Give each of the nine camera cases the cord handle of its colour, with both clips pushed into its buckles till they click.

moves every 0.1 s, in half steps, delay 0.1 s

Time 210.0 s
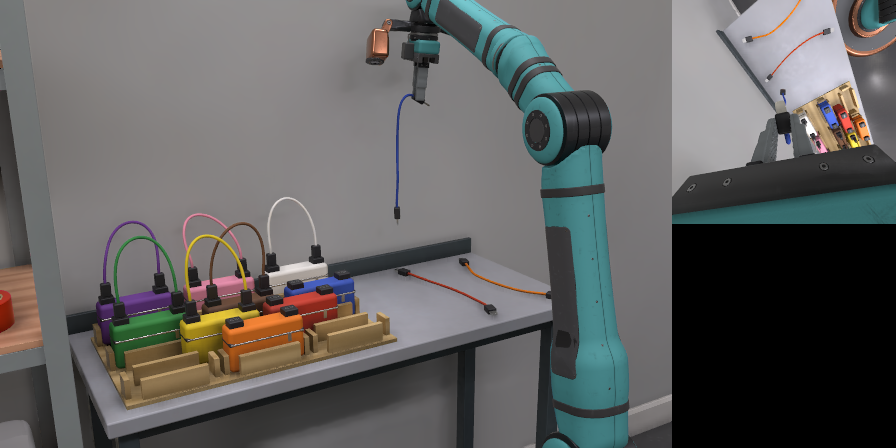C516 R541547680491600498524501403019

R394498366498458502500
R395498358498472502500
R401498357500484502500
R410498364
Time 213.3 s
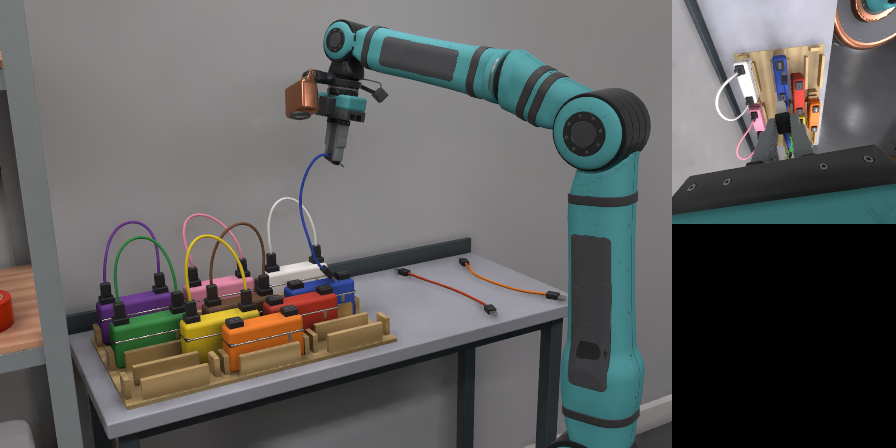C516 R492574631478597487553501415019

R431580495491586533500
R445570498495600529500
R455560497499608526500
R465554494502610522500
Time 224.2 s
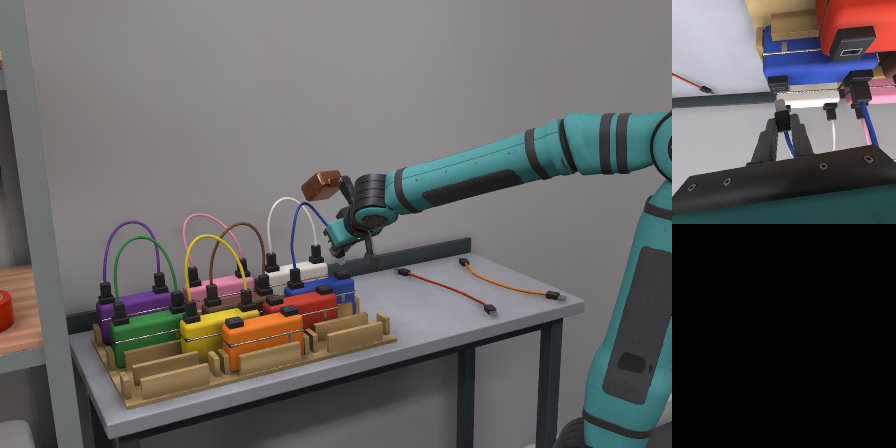C516 R497620634465558574413510452019

R508512499511506529500
R504508500506502518500
hold
R502500498
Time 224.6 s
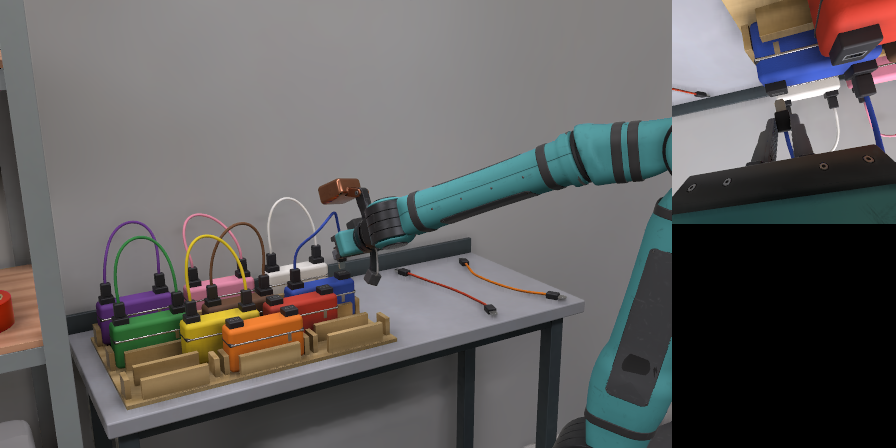C516 R498622634460549577411500454019

hold
hold
hold
hold
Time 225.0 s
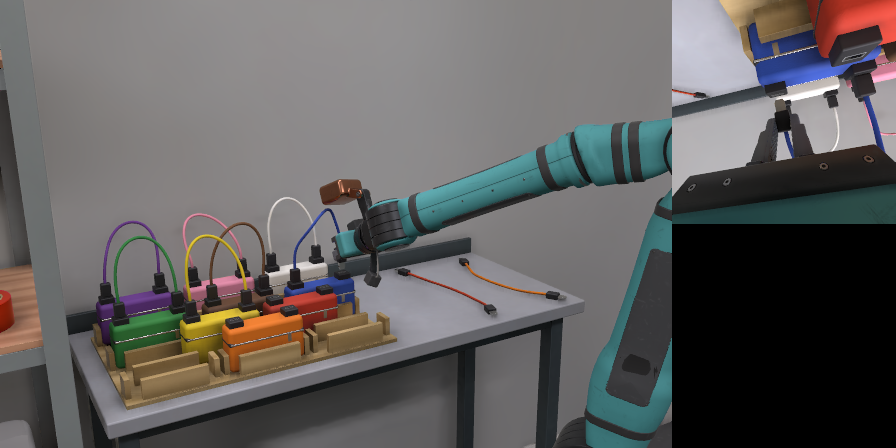C516 R498622634460549577411500454019

hold
hold
hold
hold
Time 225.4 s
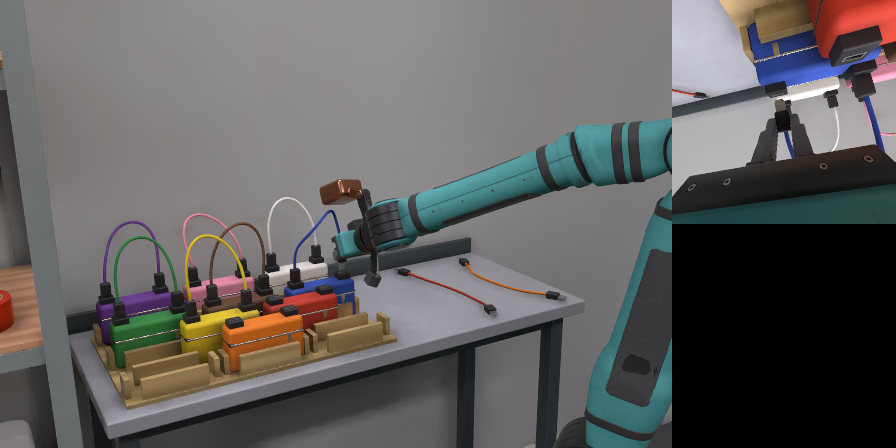C516 R498622634460549577411500454019

R502504500
R502510500500500498500
R502516500
R502520500
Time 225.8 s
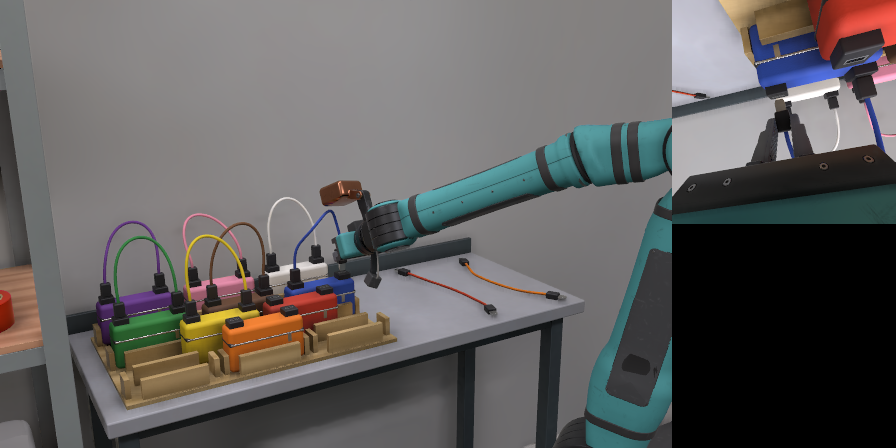C516 R498624634460549577411500454019

R502520500
R502522498
R502526498
R502530498
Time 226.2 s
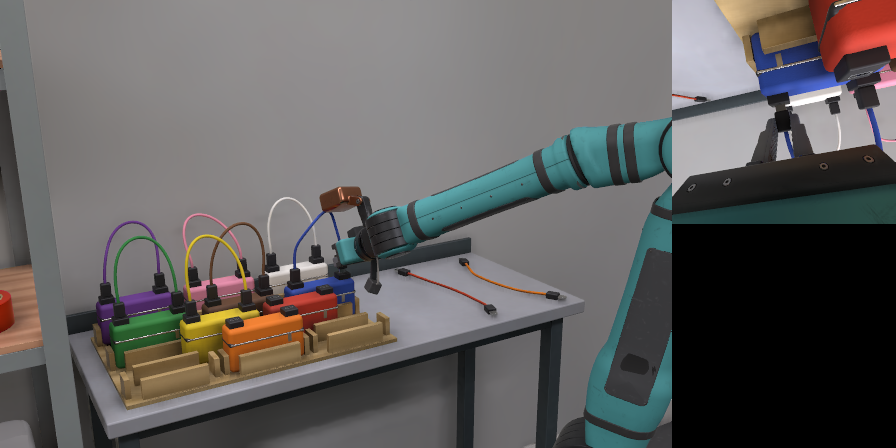C516 R498627634460549578411500454019

R502526498
hold
R502510500
R500502500
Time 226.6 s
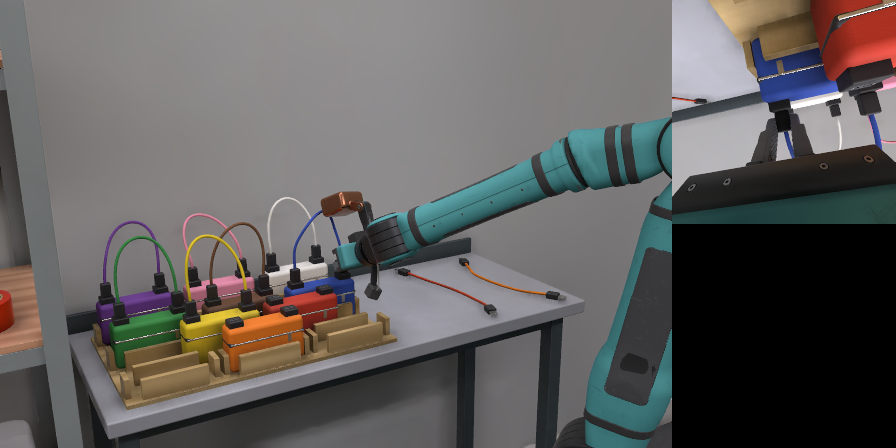C516 R498628634459547578411500454019

R500500500
hold
hold
hold
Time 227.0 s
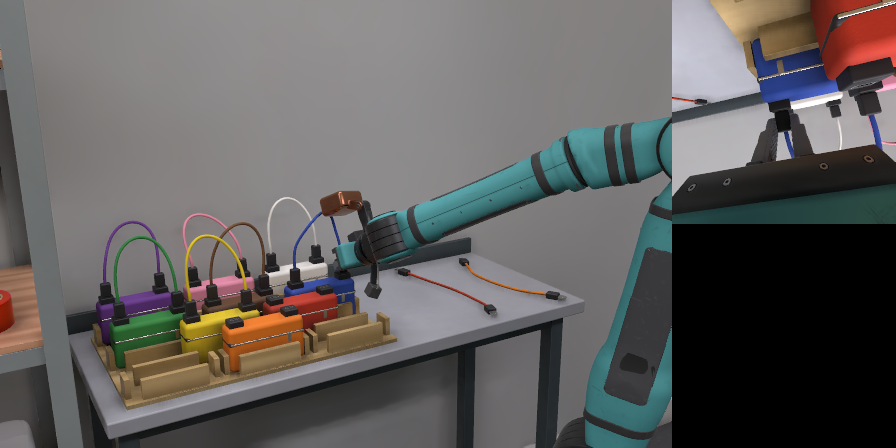C516 R498628634460549578411500454019

hold
hold
R502500498498500500511
hold
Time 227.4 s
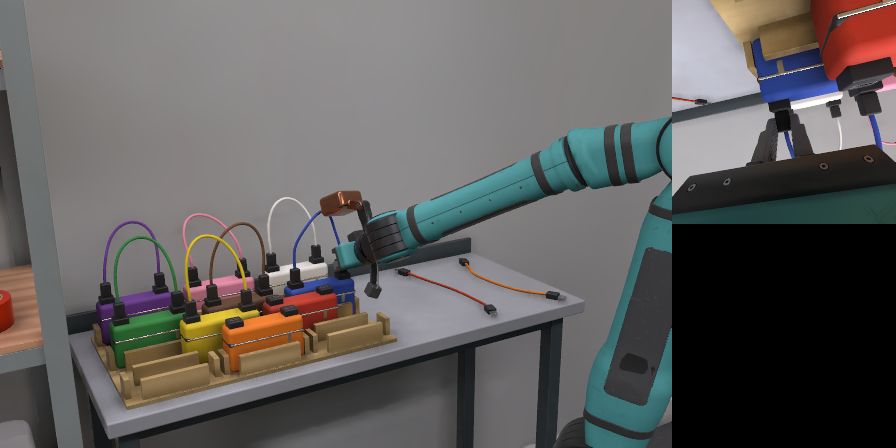C516 R498628634460549578411500454030

hold
hold
hold
R503492494
R509486487
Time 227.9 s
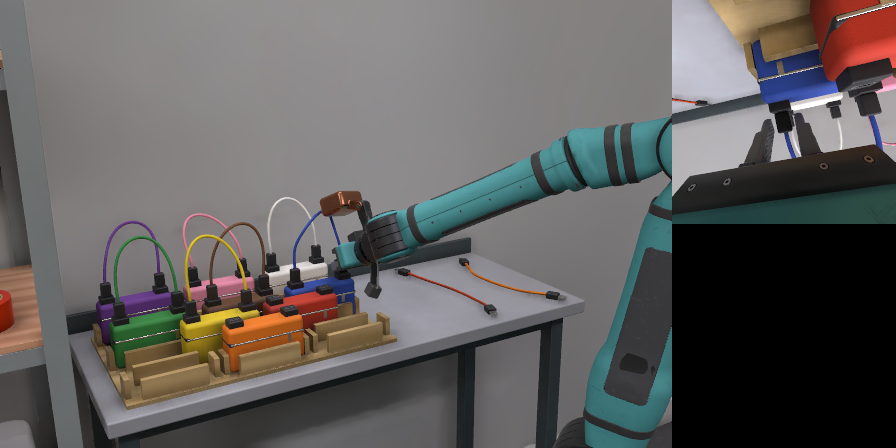C516 R498628634460549577411500454030

R516472478498500498500
R525462471492502497500
R543452471481502496500
R562450476469504493500
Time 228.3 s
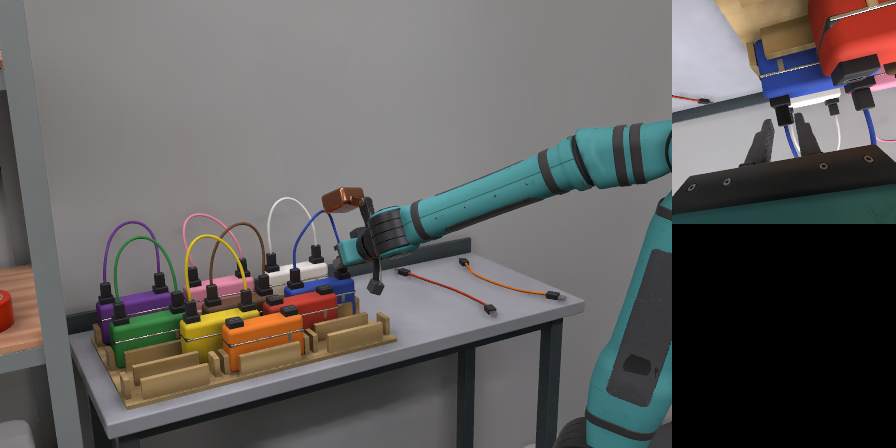C516 R501624631461551576411500454030

R575456484459504490500
R582464492452504487500
R584472497448504487500
R593484507442504484500
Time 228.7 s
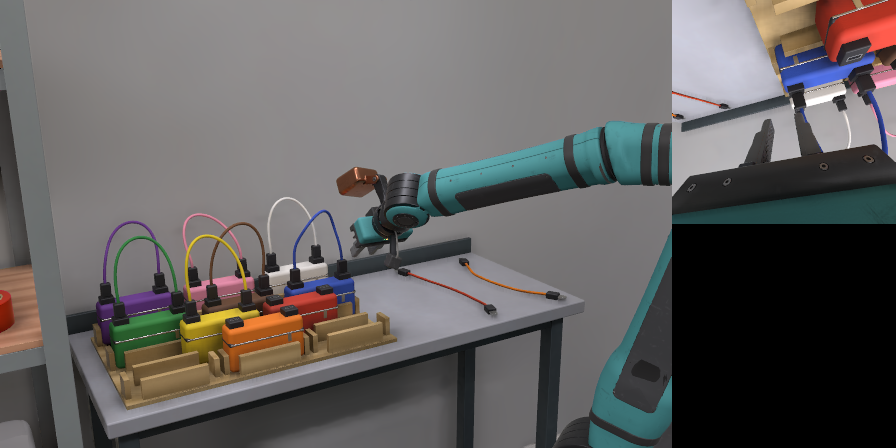C516 R512618629466568565410496457030

R606498513434506483500
R615508520428506481500
R623518524423508478500
R631526527421508476500
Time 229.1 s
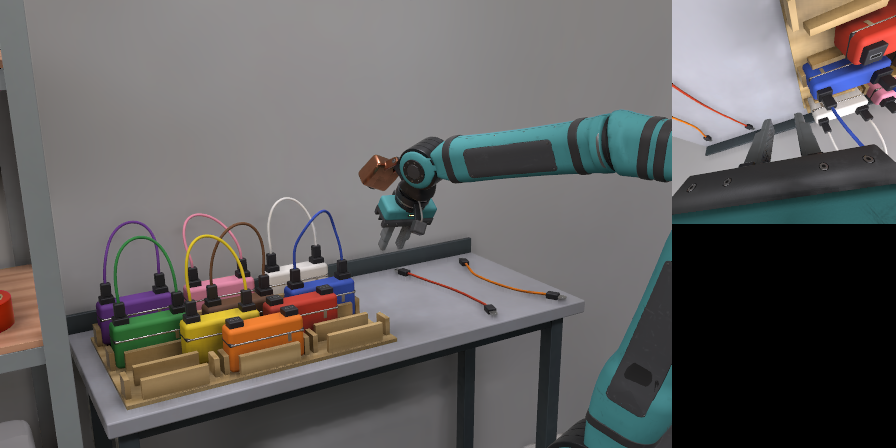C516 R529618632475589538408490463030

R640536530421510472500
R646546531421512470500
R644556532424512468500
R638564528428512469500
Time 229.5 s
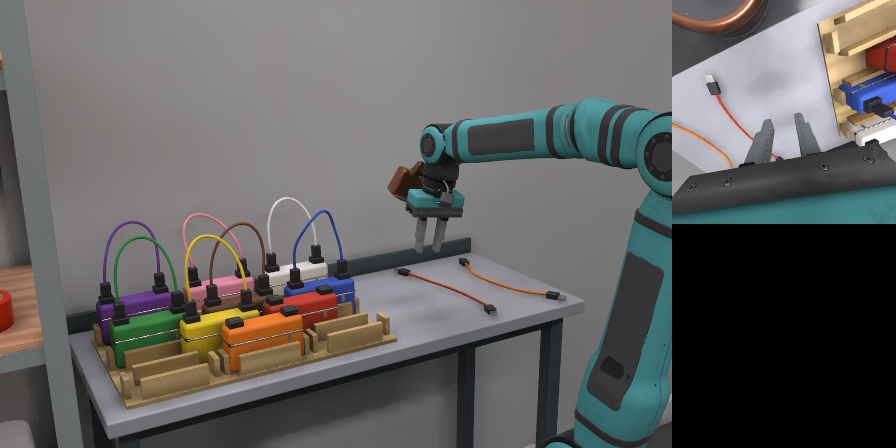C516 R550624636489599499405490472030

R625572525437510470500
R613578523447508473500
R592578519460506478500
R572572513470504483500
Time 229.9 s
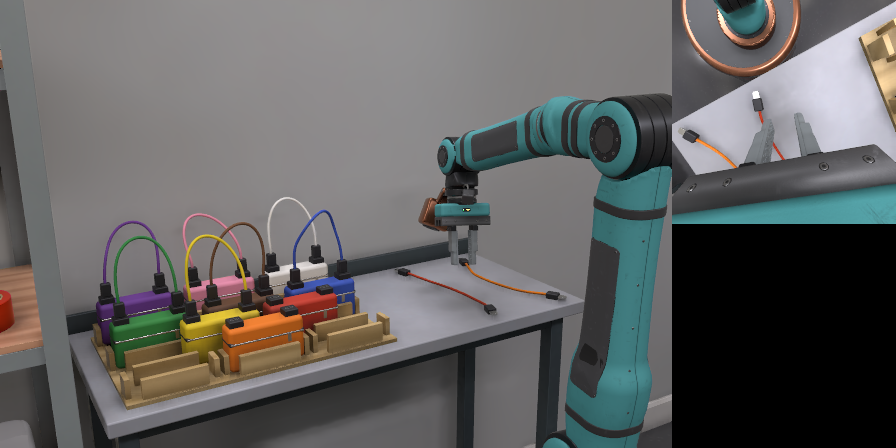C516 R568635641502594466402495480030

R551560509480502486500
R537546504487502489500
R522526502
hold
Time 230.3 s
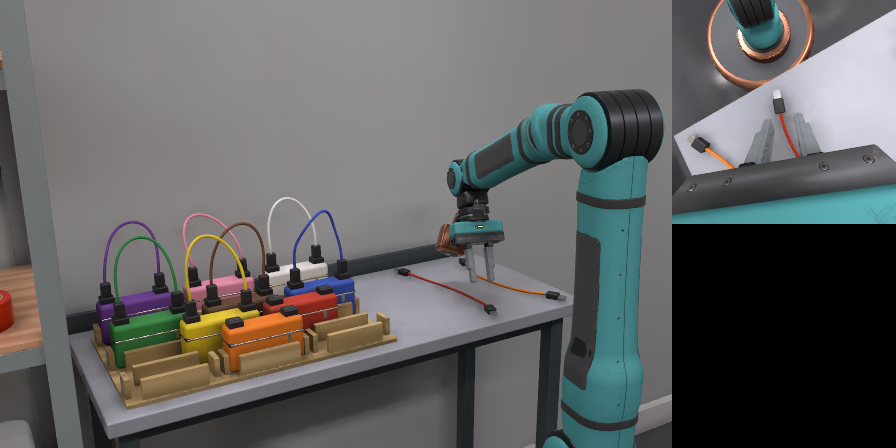C516 R576644643508589456402499482030

hold
R502500498
hold
hold
hold
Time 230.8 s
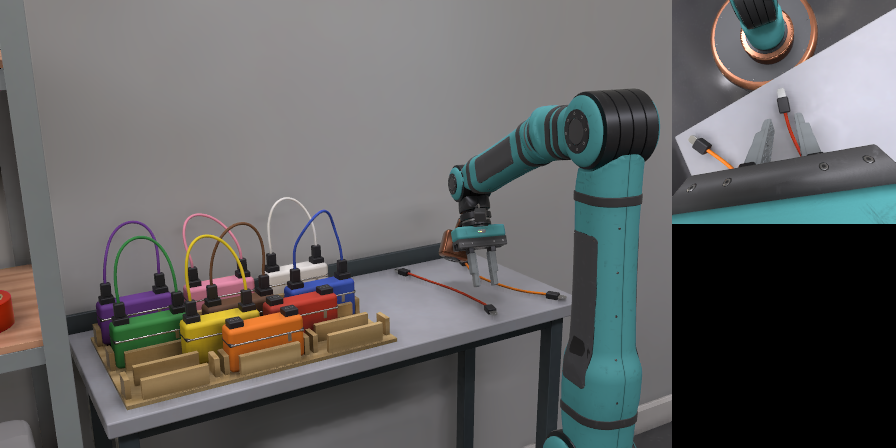C516 R577645643509589455402500482030

R500498498
R498498498
R498498496
hold
hold
R500498498
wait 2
R503512486
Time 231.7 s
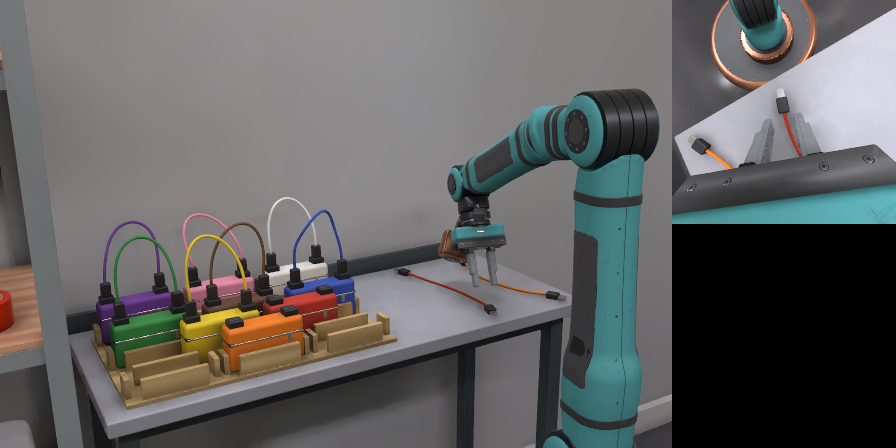C516 R577645643509589455402500482030

R505526471
R508544459500502500500
R510554457
R506552465
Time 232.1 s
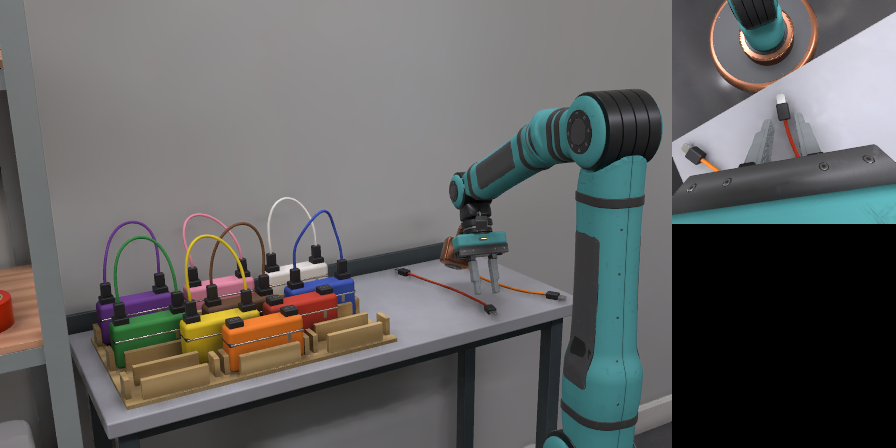C516 R578651638508589455402500482030

R504542479
R501524490
hold
hold
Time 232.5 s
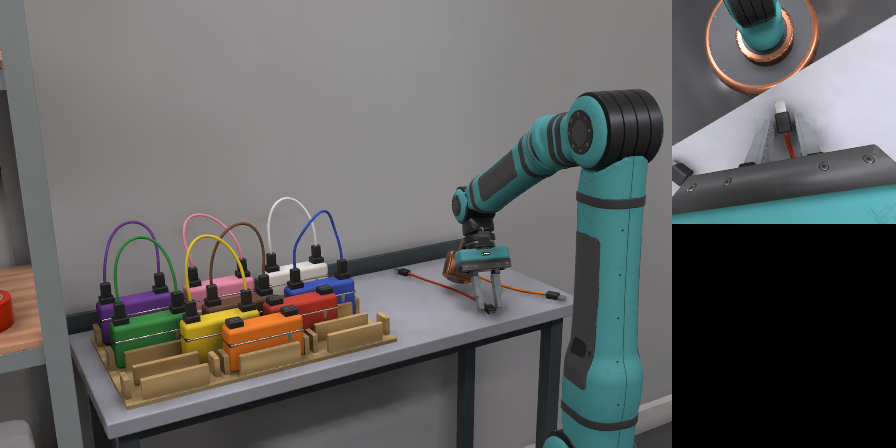C516 R578657636508589455402500483030

hold
hold
R502498498502500500470
hold
hold
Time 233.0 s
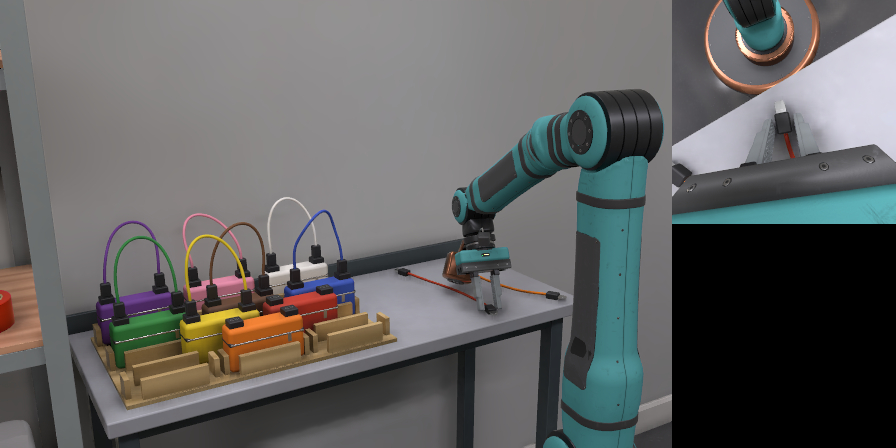C516 R579657636508589455402500483019

hold
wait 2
R500494498
R500486498
R498470502502498504500
